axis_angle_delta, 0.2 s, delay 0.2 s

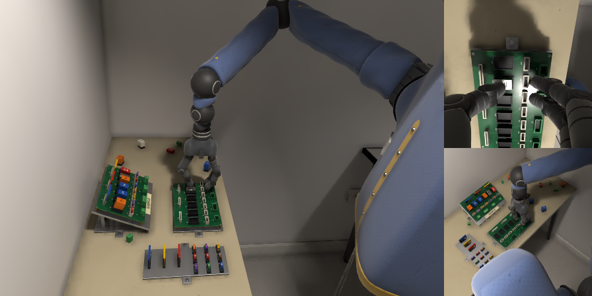R 671 -204 66, 1 0 -100, -91 -42 0, 38, tips 0 -31 177, 15 29 178, -15 29 178. Base. Camera 312 745 748, 25 -84 -47, -94 -32 7

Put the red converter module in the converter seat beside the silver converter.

position: 3.3 -3.5 1.1; rotation: 0.01 0.00 -1.00 5.5; gripper: 4.0; thumb: 0.0 -0.1 0.0; index: 0.0 0.1 0.0; middle: 0.0 0.1 0.0
base: 0.0 0.0 0.0
